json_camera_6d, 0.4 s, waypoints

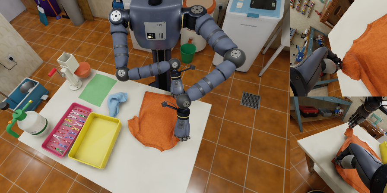R 234 2 1087, 30 54 79, -9 83 -54, 0, tips 13 44 124, 22 46 124, 1 51 126, -13 47 121, -28 49 109. L 198 214 926, 32 55 77, 35 -83 44, 0, tips 15 -39 125, 21 -53 126, 3 -50 127, -13 -47 122, -28 -49 109. Base. Camera 1879, -12 -53 -84
{"right": {"position": [0.234, 0.002, 1.087], "rotation": [0.951, -0.094, -0.294, -0.086, 0.835, -0.544], "gripper": 0.000, "thumb": [0.013, 0.044, 0.124], "index": [0.022, 0.046, 0.124], "middle": [0.001, 0.051, 0.126], "ring": [-0.013, 0.047, 0.121], "little": [-0.028, 0.049, 0.109]}, "left": {"position": [0.198, 0.214, 0.926], "rotation": [-0.878, -0.129, 0.461, 0.352, -0.826, 0.440], "gripper": 0.000, "thumb": [0.015, -0.039, 0.125], "index": [0.021, -0.053, 0.126], "middle": [0.003, -0.050, 0.127], "ring": [-0.013, -0.047, 0.122], "little": [-0.028, -0.049, 0.109]}, "base": [0.000, 0.000, 0.000]}

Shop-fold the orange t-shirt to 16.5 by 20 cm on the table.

{"right": {"position": [0.217, -0.006, 1.081], "rotation": [0.919, -0.146, -0.365, -0.091, 0.825, -0.557], "gripper": 0.000, "thumb": [0.019, 0.079, 0.106], "index": [0.018, 0.029, 0.115], "middle": [0.004, 0.040, 0.120], "ring": [-0.013, 0.047, 0.122], "little": [-0.027, 0.049, 0.109]}, "left": {"position": [0.159, 0.198, 0.918], "rotation": [-0.833, -0.067, 0.549, 0.346, -0.837, 0.424], "gripper": 0.000, "thumb": [0.020, -0.077, 0.106], "index": [0.019, -0.031, 0.116], "middle": [0.005, -0.038, 0.120], "ring": [-0.013, -0.047, 0.122], "little": [-0.028, -0.049, 0.109]}, "base": [0.000, 0.000, 0.000]}
